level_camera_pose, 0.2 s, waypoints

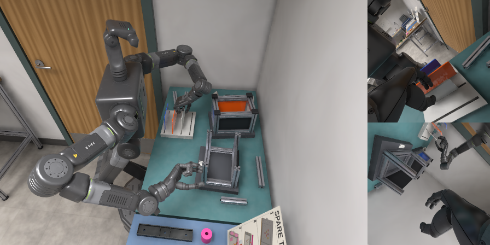R 38 774 491, 100 0 2, -2 1 100, 43, tips 15 17 124, 24 75 125, 6 76 125, -10 40 66, -22 39 59. L -31 931 1033, -3 100 0, 99 3 -13, 22, tips 15 -29 124, 23 -66 125, 7 -66 125, -10 -40 66, -21 -40 60. Base. Camera 1904, -2 70 71, 100 3 0
R510693373600500502498501600043t500500500i500500500m500500500r500500500l500500500 L492733508497600500599503487022t500500500i500500500m500500500r500500500l500500500 B500500500

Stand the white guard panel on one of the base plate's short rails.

Rt499500500 L492736508497600500599503487015t500497500i500504500m500504500
